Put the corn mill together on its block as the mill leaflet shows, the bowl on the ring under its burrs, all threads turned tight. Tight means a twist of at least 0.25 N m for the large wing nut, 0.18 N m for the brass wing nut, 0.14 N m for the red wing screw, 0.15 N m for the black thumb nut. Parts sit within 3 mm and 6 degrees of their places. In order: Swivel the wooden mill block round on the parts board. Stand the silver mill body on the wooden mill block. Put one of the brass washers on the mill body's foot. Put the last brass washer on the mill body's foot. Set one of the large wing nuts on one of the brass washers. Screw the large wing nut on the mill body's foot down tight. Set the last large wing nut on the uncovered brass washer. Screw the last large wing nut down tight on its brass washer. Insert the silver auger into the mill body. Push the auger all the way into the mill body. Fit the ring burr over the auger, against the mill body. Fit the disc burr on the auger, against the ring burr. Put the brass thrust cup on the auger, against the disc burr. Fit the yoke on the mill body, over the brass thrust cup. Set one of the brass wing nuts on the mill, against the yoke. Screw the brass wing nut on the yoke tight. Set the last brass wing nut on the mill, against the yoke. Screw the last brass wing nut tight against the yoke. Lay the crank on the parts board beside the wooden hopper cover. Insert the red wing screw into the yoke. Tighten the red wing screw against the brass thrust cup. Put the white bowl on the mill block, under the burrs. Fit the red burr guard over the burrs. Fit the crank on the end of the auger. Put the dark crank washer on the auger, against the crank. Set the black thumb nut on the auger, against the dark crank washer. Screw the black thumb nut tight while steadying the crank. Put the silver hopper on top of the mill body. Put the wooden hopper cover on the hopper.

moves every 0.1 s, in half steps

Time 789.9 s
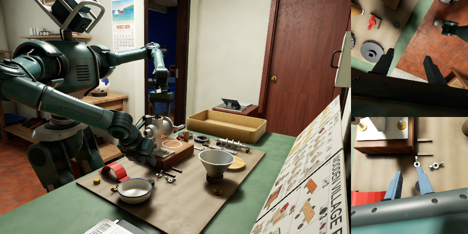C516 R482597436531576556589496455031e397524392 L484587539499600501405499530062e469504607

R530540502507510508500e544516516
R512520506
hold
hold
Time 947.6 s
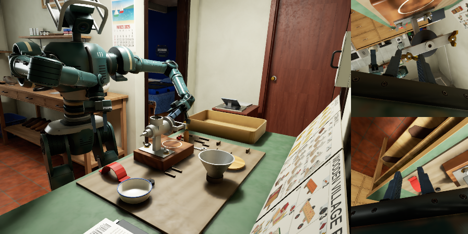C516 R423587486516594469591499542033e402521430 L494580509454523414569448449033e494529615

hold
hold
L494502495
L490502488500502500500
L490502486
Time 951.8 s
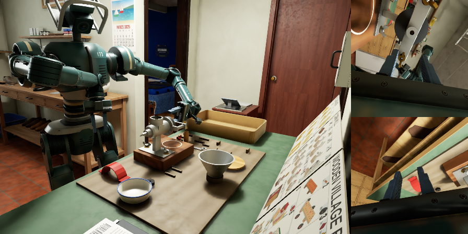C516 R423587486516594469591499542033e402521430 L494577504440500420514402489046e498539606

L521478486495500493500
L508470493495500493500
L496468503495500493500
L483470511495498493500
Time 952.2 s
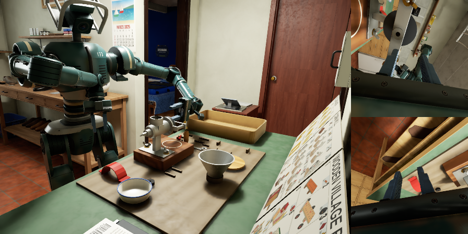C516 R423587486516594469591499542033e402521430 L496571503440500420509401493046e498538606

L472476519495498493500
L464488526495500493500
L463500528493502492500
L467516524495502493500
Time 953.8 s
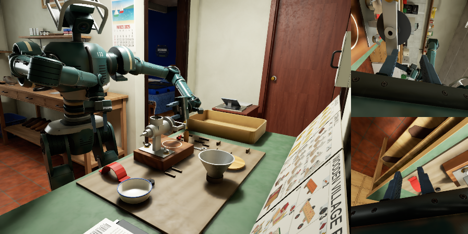C516 R423587486516594469591499542033e402521430 L494569504441501419486401509046e497537608

L468486522493500492500
L464502526494500495500
L464512526494500495500
L470526523495502493500
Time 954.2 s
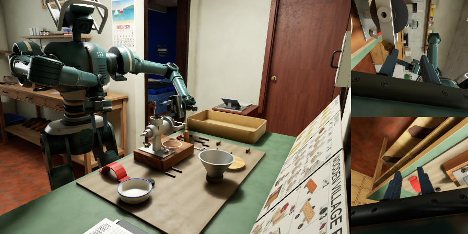C516 R423587486516594469591499542033e402521430 L487570509441500419481403514046e495533613

L482534513495502493500
L496538503495502493500
L508534493497500494500
L522524484497500494500e511520479
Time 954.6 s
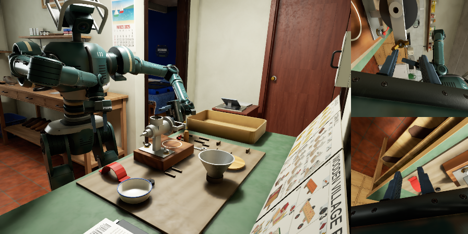C516 R423587486516594469591499542033e402521430 L486577509441500419476404517045e495535612

L530512477495500493500
L534494475496500491500
L530482477496500491500
L522470484495500493500
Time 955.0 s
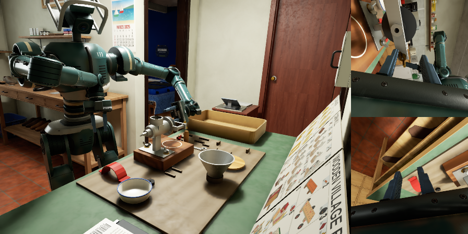C516 R423587486516594469591499542033e402521430 L492576505440501420472406520046e497538608

L511468492495500493500
L496466503493498492500
L486472510493498492500
L472482519495500493500
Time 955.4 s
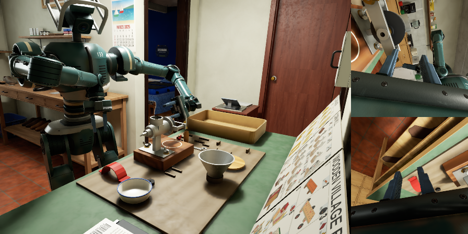C516 R423587486516594469591499542033e402521430 L492569505441500419466409525046e497535610

L465496524495502493500
L465512524495500493500
L468524522494500495500
L477534517495500493500
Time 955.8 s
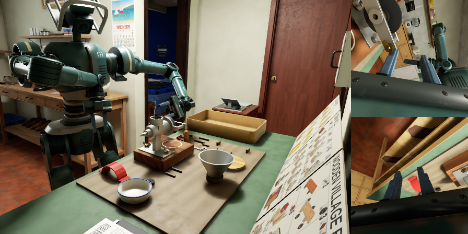C516 R423587486516594469591499542033e402521430 L485572510441500419461412528046e495532614

L489538508495500493500
L504536497495500493500
L515528488495502493500
L525518482497500494500
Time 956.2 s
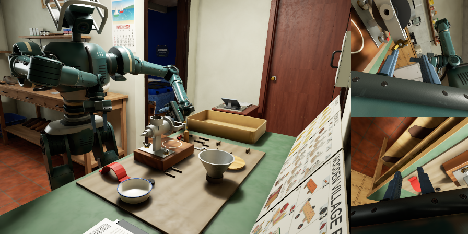C516 R423587486516594469591499542033e402521430 L486578509440500420457416532045e495536612

L533502476496500491500
L532486478496500491500
L528472481495498493500
L517466489495498493500
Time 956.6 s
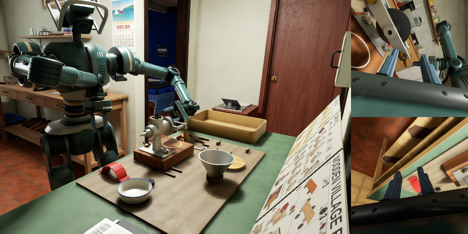C516 R423587486516594469591499542033e402521430 L492575505441500419452419535046e496538609

L504464497493500492500
L490468506493500492500
L479476514495500493500
L469492520495500493500
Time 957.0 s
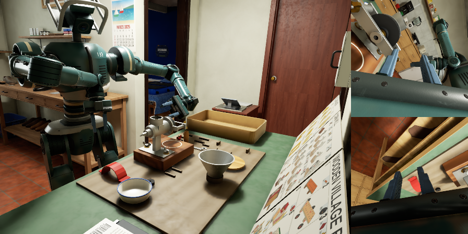C516 R423587486516594469591499542033e402521430 L489569507441501419447424538046e496535611

L466508523495500493500
L471524521495500493500
L477530517494502495500
L485524512497502496500
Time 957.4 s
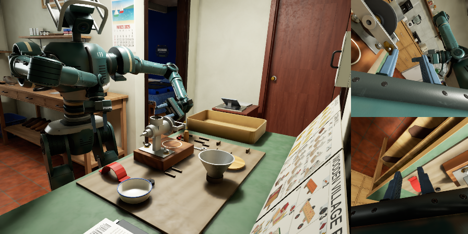C516 R423587486516594469591499542033e402521430 L484574511441500420444428541046e494533614

hold
hold
hold
L509502509
L518504516498500499493
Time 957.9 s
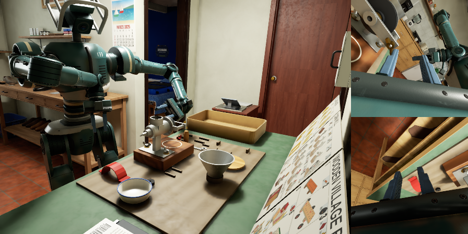C516 R423587486516594469591499542033e402521430 L484574512441500420444428541044e494533614

L530512507
L533518488497500496493
L534522477497500494500
L531522476
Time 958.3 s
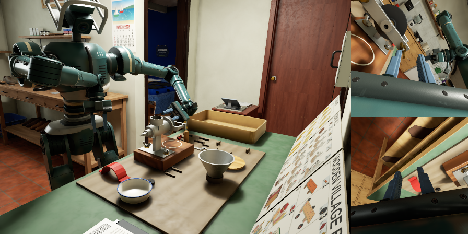C516 R423587486516594469591499542033e402521430 L490578511441500420442431543032e495537611

L515514476497500496500
L499506477
L487502477e506504488
L484500478500500500467
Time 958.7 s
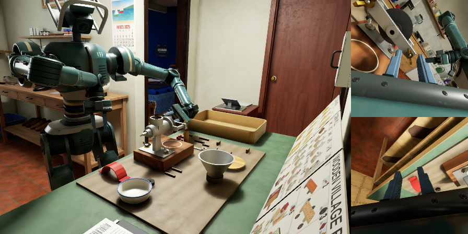C516 R423587486516594469591499542033e402521430 L491580505440500420441432544031e497541608

L490500486
hold
hold
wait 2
L502500501499500497500
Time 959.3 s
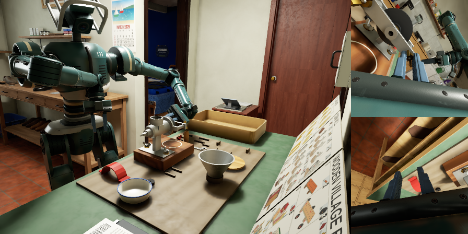C516 R423587486516594469591499542033e402521430 L490580504440500420441432544013e497541607

L502500501487500482500
L502500501474500464500
L502500501466500453500
L502500501464500452500
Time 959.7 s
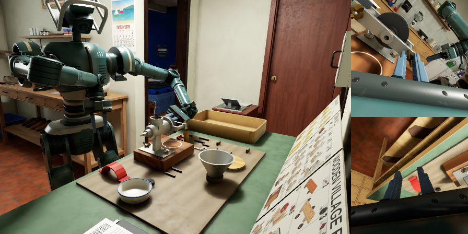C516 R423587486516594469591499542033e402521430 L490580504440500420431449551013e497542607

L502500501466500453500
L502500501467500456500
L503500499471500460500
L503500499476500467500
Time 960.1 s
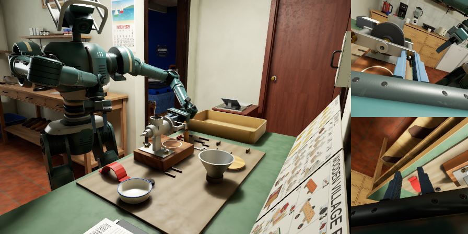C516 R423587486516594469591499542033e402521430 L490580504440501420421487559013e496543608

L503500499479500471500
L503500499482500475500
L503500499488500485500
hold
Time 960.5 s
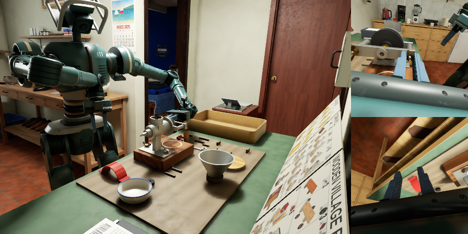C516 R423587486516594469591499542033e402521430 L490580504440501420420511560013e496543608

L503500499498500499500
hold
hold
L503500499492498489500
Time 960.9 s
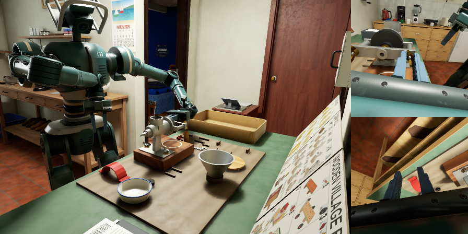C516 R423587486516594469591499542033e402521430 L490580504440500420421514559013e496544608

L503500499484498478500
L503500499480500474500
L503500499482500475500
L503500499488500485500
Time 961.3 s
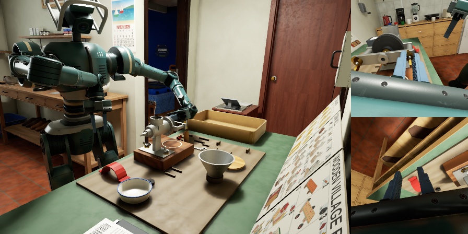C516 R423587486516594469591499542033e402521430 L490580504440500420425533557013e495544608

hold
hold
L503500499500498500518
hold
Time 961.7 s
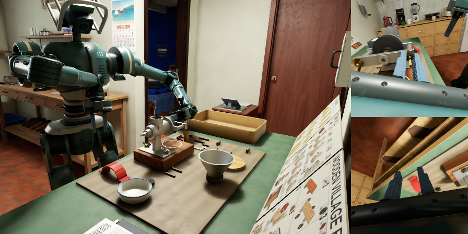C516 R423587486516594469591499542033e402521430 L490580504440500420425537555018e495545608

hold
hold
L503500504
L511500517
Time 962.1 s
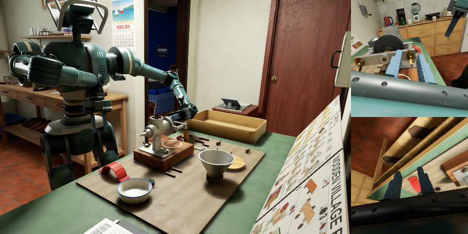C516 R423587486516594469591499542033e402521430 L490580504441500420425537555031e495544608

L522500532e503480506
L527500539e502478510
L526500536
L516502522
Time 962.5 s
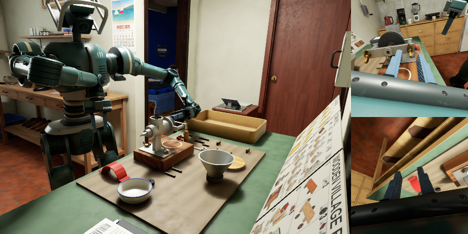C516 R423587486516594469591499542033e402521430 L496580512441500420425536555031e495541610

L507500508
hold
hold
L498500499524500533505
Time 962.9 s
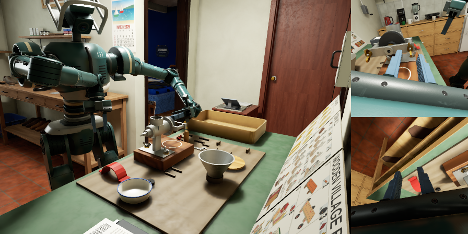C516 R423587486516594469591499542033e402521430 L496580512441500420424534556031e495540610

L497500496545500564510
L496500495557500577500
L496500495558502580514
L497500496558500580500
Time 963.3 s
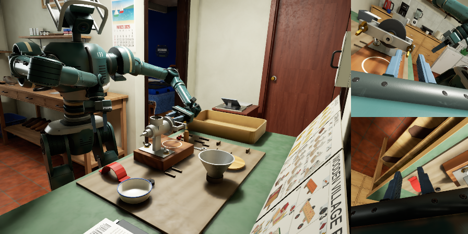C516 R423587486516594469591499542033e402521430 L495580511440500420424466556037e495540610

L497500496558500580515
L496500495559500578500
L496500495558500580500
L497500494558500580500
